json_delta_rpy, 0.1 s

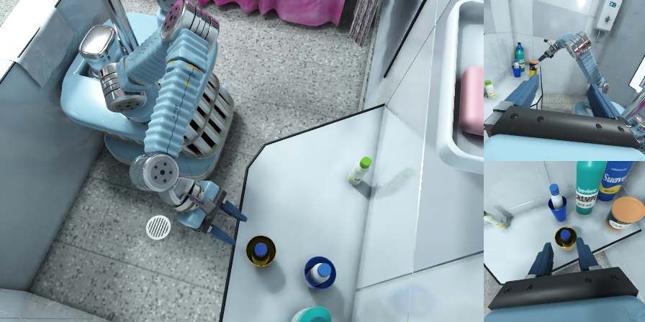R 492 -514 211, 69 -11 -72, -16 -99 0, 45. L 404 109 367, -17 -98 -7, -99 17 0, 94. Camera 585 -676 955, -15 39 -91, 96 29 -3

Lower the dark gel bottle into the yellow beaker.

{}
